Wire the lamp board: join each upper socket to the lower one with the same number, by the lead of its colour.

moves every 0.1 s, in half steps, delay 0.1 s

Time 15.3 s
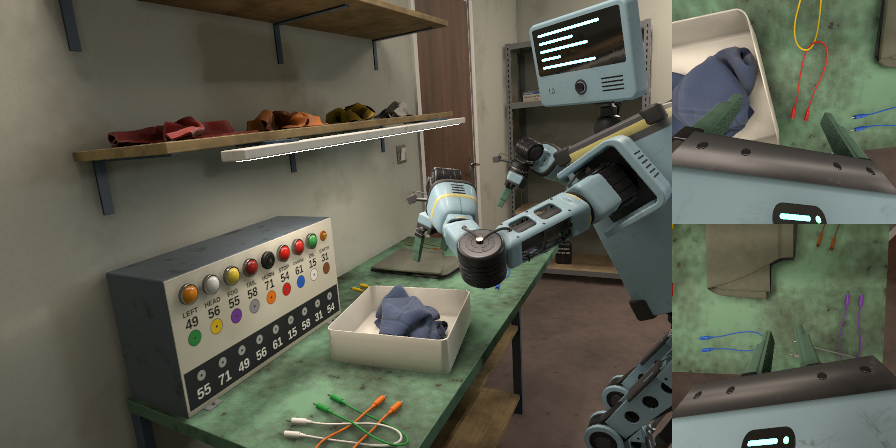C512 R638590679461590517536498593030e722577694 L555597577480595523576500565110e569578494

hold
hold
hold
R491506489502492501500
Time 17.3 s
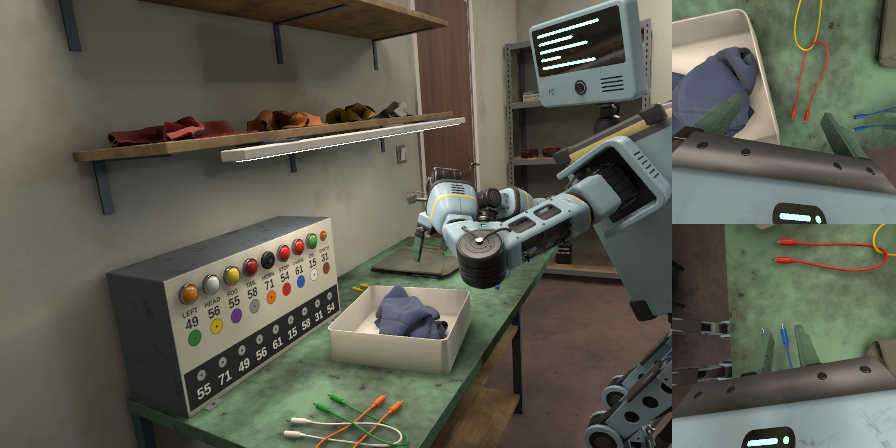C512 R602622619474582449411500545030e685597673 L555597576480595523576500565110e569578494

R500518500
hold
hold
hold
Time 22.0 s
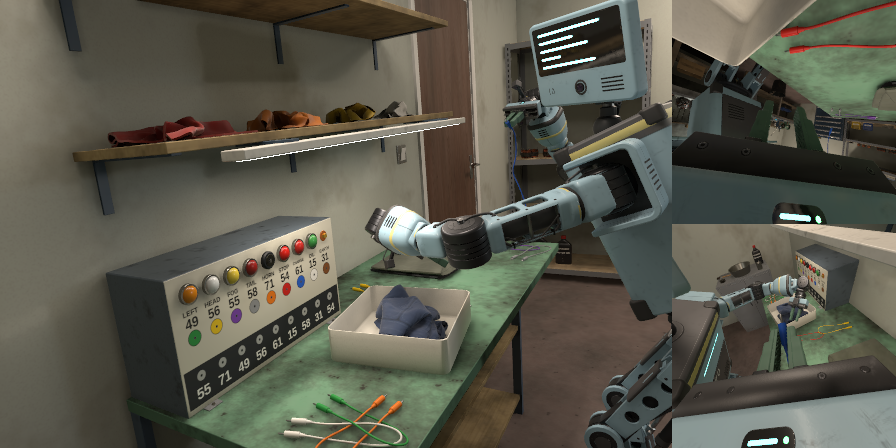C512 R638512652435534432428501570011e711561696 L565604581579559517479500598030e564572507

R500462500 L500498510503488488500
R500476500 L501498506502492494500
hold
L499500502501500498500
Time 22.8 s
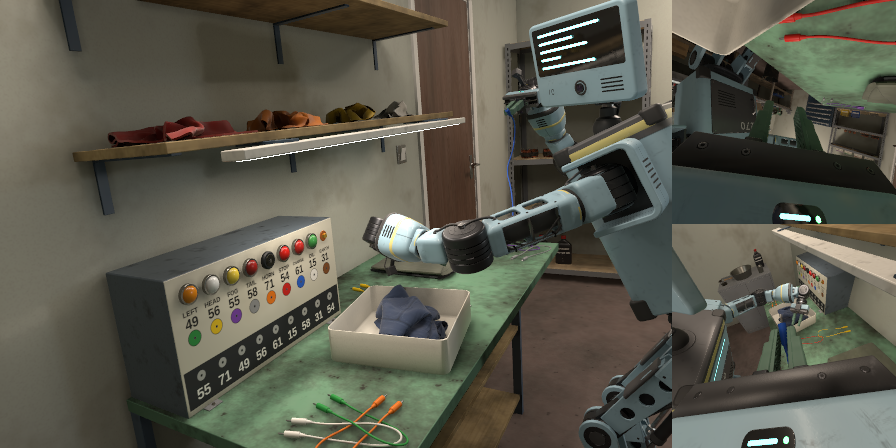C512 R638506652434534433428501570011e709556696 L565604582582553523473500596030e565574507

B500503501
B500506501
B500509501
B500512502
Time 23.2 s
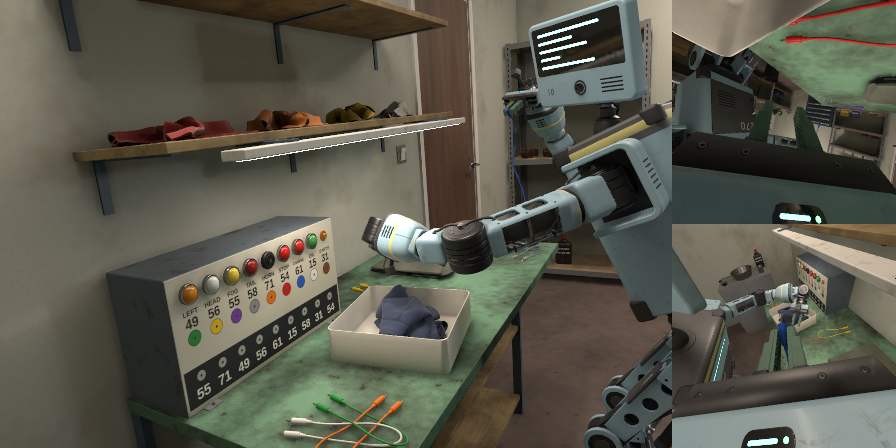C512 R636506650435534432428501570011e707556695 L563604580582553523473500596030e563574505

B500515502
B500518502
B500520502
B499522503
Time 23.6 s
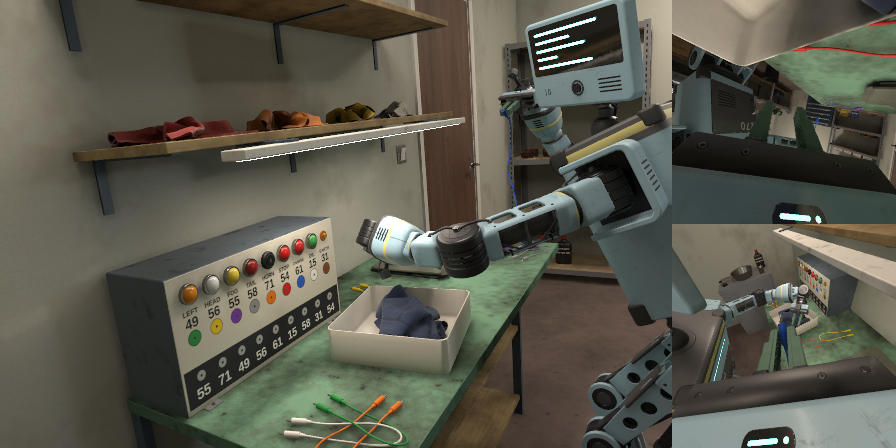C512 R631506644435534432428501569011e702556689 L558604574582553523472500596030e559574498

B499525504
B499527504
B500528504
B500530504
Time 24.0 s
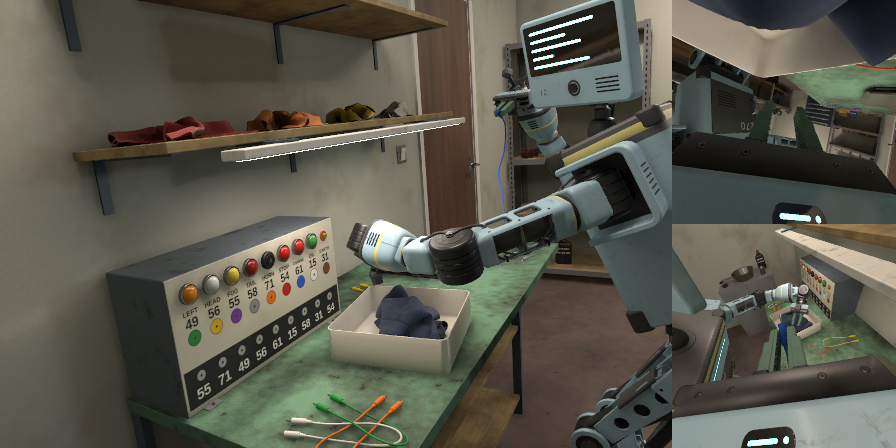C512 R623506634436534431427501568011e693556680 L551604563581553524471500596030e553574488

R499500502 B500533504
B499534505
B499535505
B499537505
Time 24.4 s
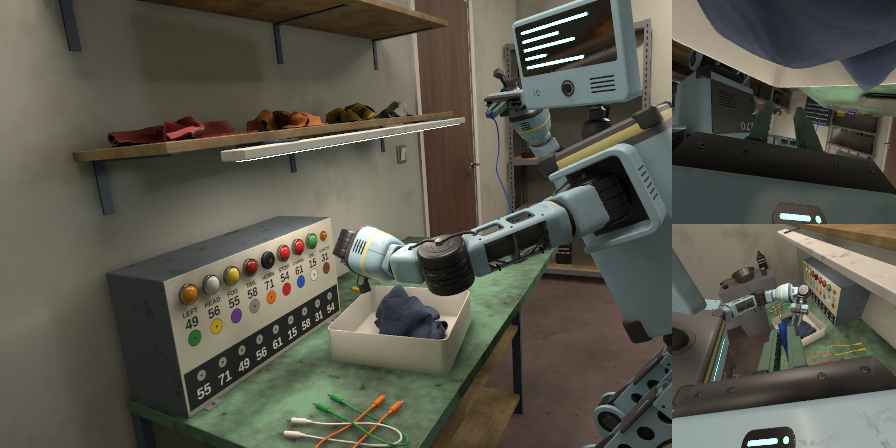C512 R613506622437534430426501567011e682556669 L542604550581553526470500595030e545574475

B500538505
B500539505
B499539505
B499540505
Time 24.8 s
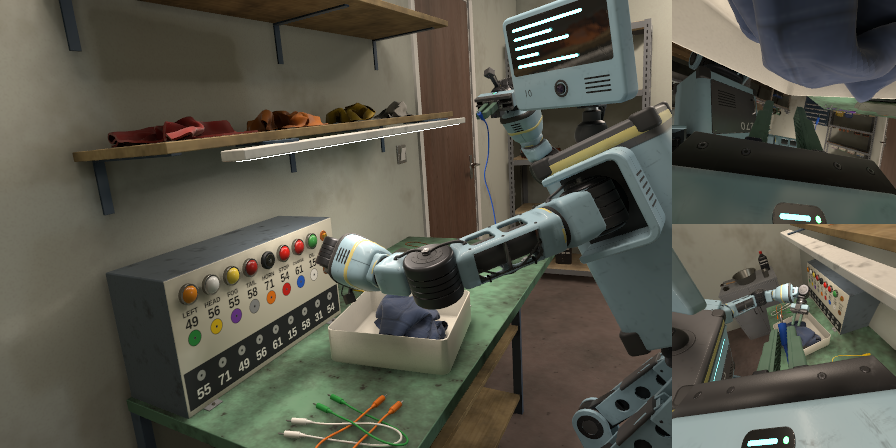C512 R601506607438534429425501566011e670556655 L532604535581553527469500595030e535574459

B499540506
B499541506
B500540506
B500540505
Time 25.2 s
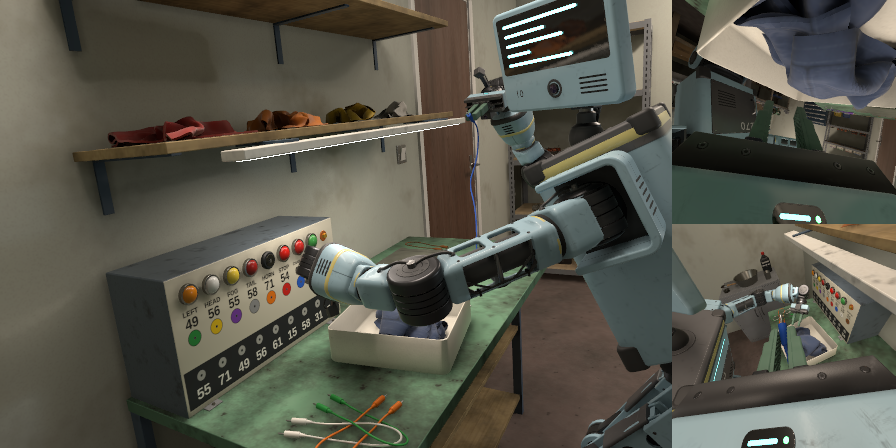C512 R590506592439534428424501565011e658556641 L521604518580553528467500594030e526574443

B499539505
B499539505
B499538505
B500537505
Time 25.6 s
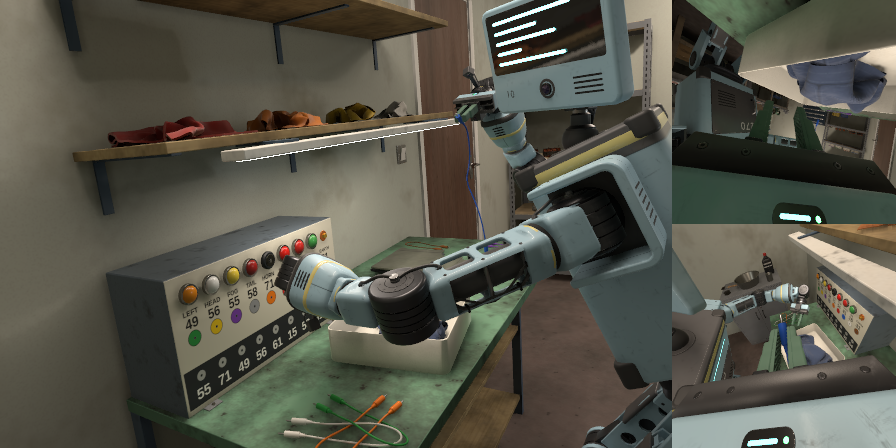C512 R579506577440534427423501564011e646556628 L512604502580553529465500594030e518574427

B500536505
B499535505
B499533505
B500531504
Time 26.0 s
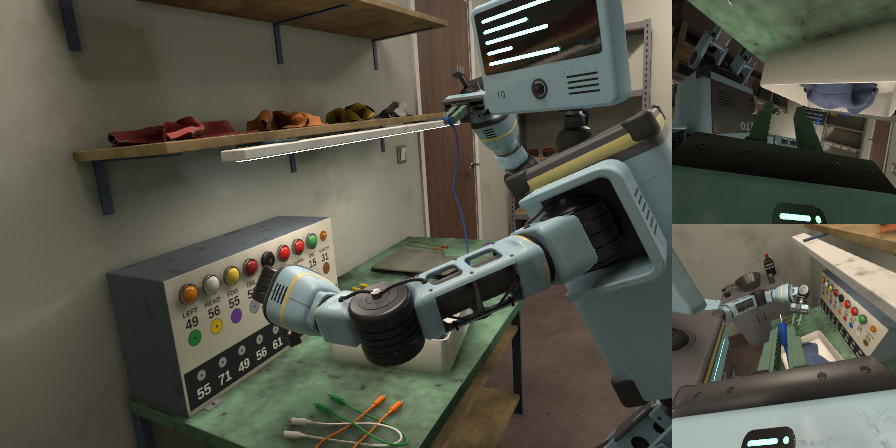C512 R569506564441534427422501563011e636556615 L503604488579553531464500593030e510574413

B500529504
B499526504
B499524503
B500523503
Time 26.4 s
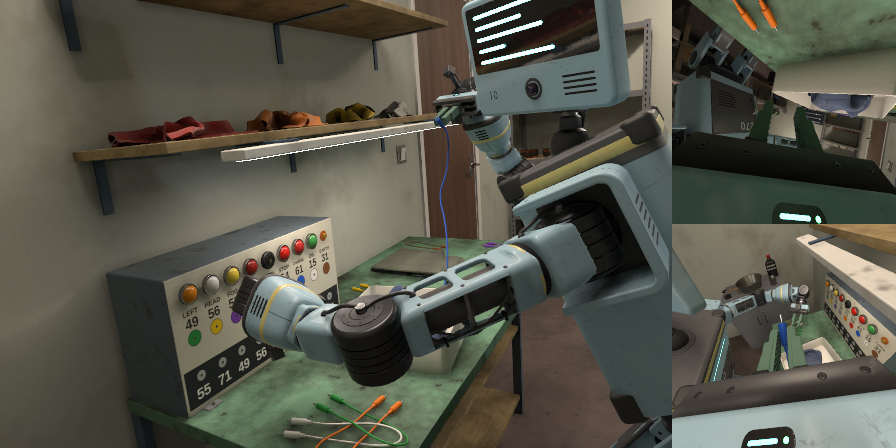C512 R562506553442534426421501562011e628556605 L497604476579553531463500593030e505574402

B500520503
B500518502
B500515502
B500512502
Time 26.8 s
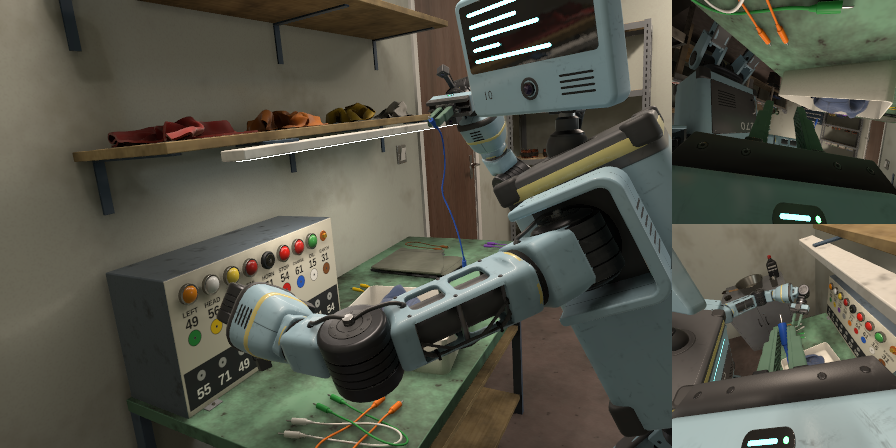C512 R557506546443534425421501561011e622556599 L492604469579553532462500593030e501574394

B500509501
B500507501
B500504501
hold
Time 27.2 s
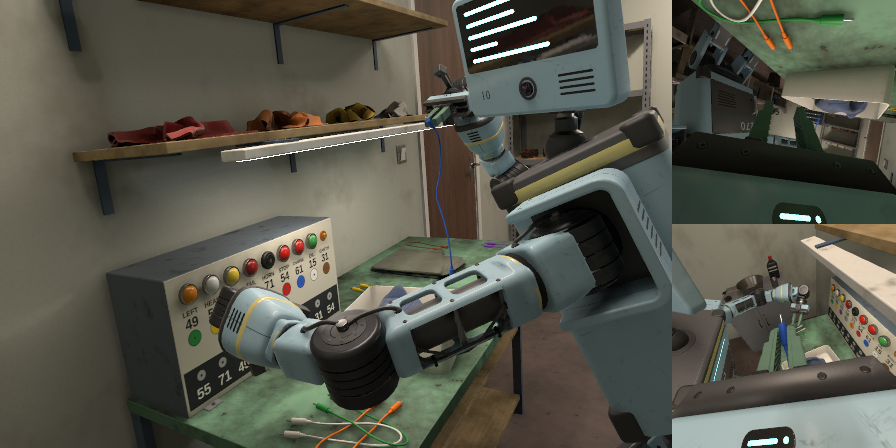C512 R555506543443534425421501561011e621556596 L490604466579553532462500593030e499574391

hold
hold
hold
R489504488 L498502499500498500500
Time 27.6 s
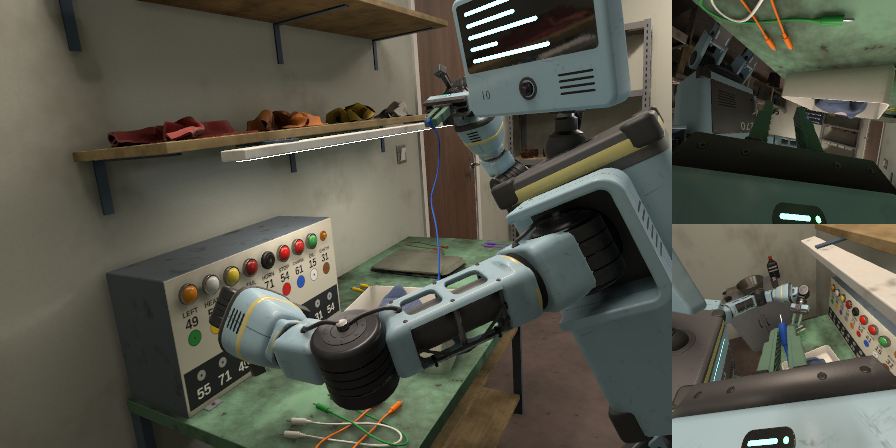C512 R555506543443534425421501561011e620556596 L491604466579553532462500593030e499574391

R479508474 L498506499500496500500
R462516450 L497512501500492500500
R444522429 L494518501500486500500
R431526412 L493524500500482500500
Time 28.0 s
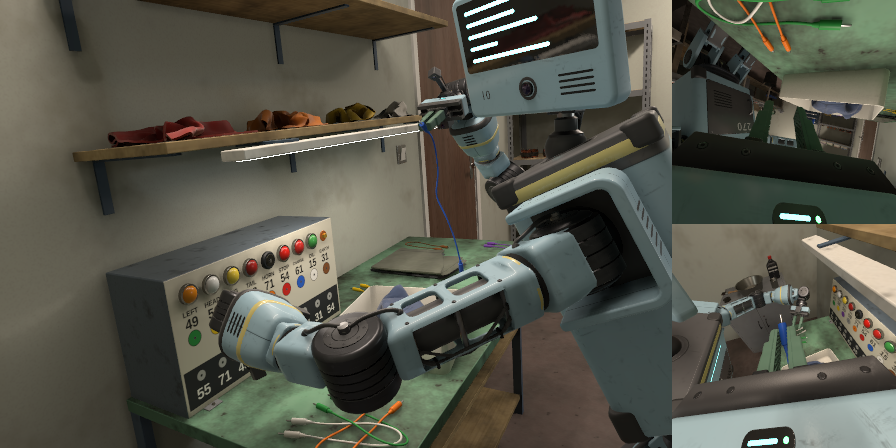C512 R547509533443534425421501561011e613557593 L490606466576553537456500590030e500575389

R426528406 L491528499500478500500
R426530406 L491534499500476500500
R426530406 L493538500500476500500
R424530405e437496457 L496540502500478500500
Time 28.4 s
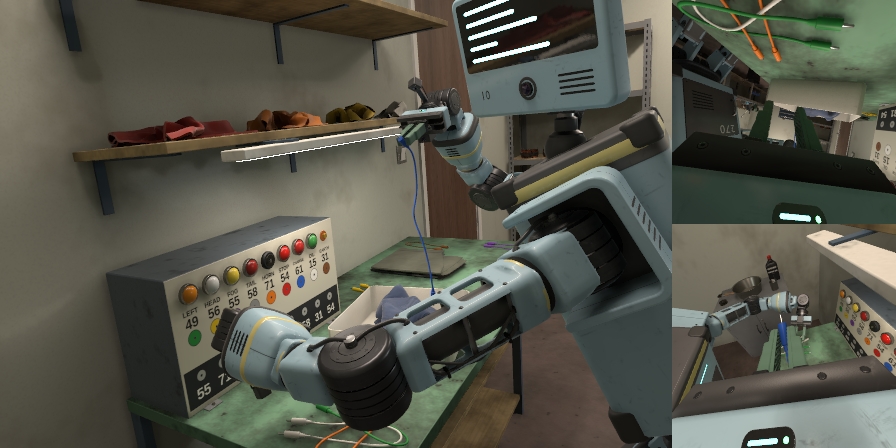C512 R531516513443534425421501561011e599557586 L488613466569553549442500581030e503577383

R424530405 L499538504500482500500
R423530407 L502532504499486502500
R424528405 L507528504499490502500
R424528405499502502500 L510522507
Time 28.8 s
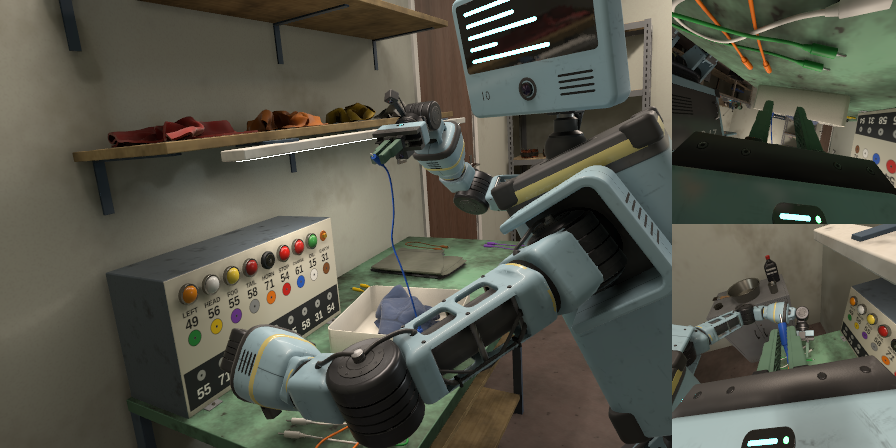C512 R516522495443535425421501561011e588556577 L488620467564553556434500575030e505579380

R425530408 L512518508
R429528413 L510514510
R435526422 L509510508
R452518443e472492452 L507506507
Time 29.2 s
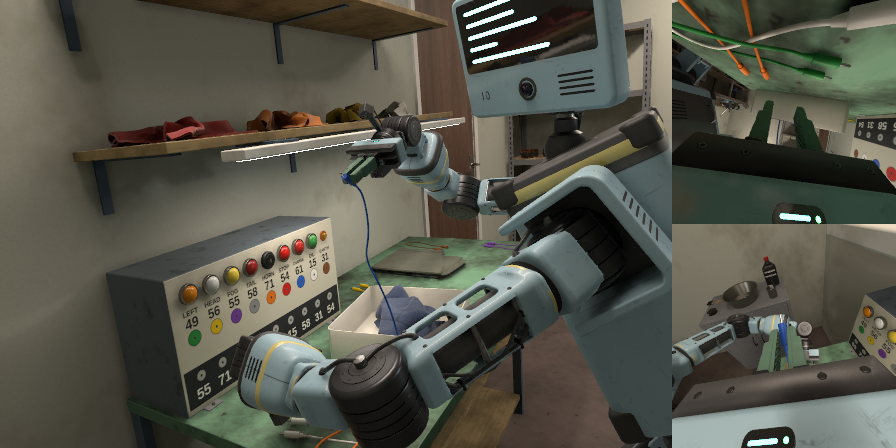C512 R501528476443534426421500561011e576556562 L490623468563553557433500574030e505581380

R470512465 L507504504
R487510487 L507504504
R497516498
R499514502
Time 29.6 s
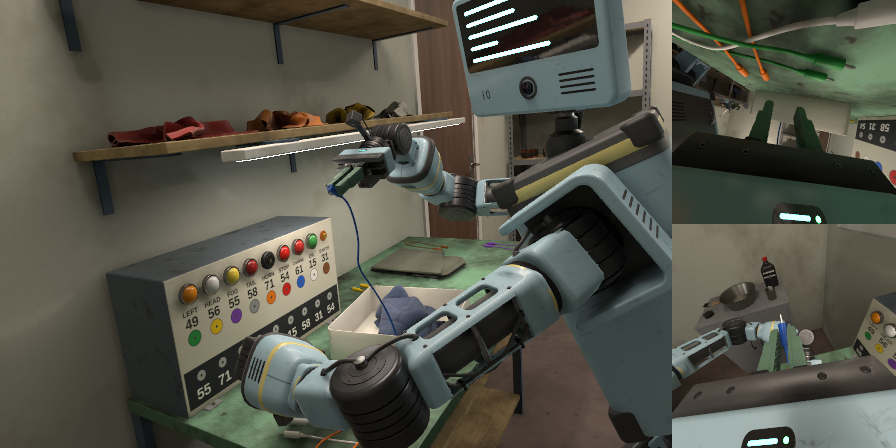C512 R495532469442534426421500561011e572556555 L492625469563553556433500574030e506581380

R499514502
R499512502
R499512502
R500510500
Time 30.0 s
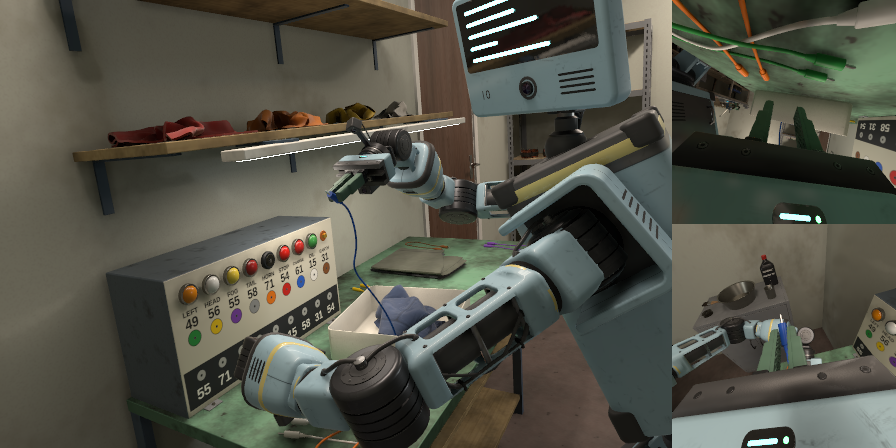C512 R495535469442534426421500561011e572558555 L492624469563553556433500574030e506581380

R500510500
R500510500
R500512500
R500512500
